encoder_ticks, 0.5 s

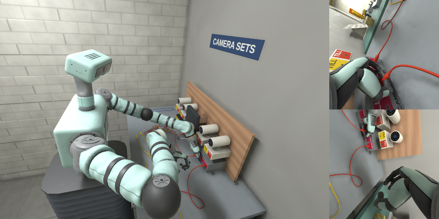R joints 87 75 -83 142 84 -113 107, 407 -246 203, 9 -47 -88, 98 18 0, 11, tips 14 22 91, 15 56 92, 6 36 62. L joints 65 13 -47 49 87 -59 -44, 611 -24 33, 32 3 -95, -9 100 1, 2, tips 15 -29 90, 16 -48 92, 5 -38 53. Torso joints 297. Base. Camera 181 -668 779, 25 84 -48, 96 -26 5
3041,2898,1098,3661,3002,763,3260,11,14,22,91,15,56,92,6,36,62,2786,2199,1508,2601,3041,1373,1550,2,15,-29,90,16,-48,92,5,-38,53,297,0,0,2048

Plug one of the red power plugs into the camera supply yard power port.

3041,2894,1098,3655,3002,764,3257,12,14,22,90,15,56,92,6,37,62,2807,2177,1528,2521,3068,1375,1486,0,17,-46,81,20,-31,81,5,-38,53,297,0,0,2048
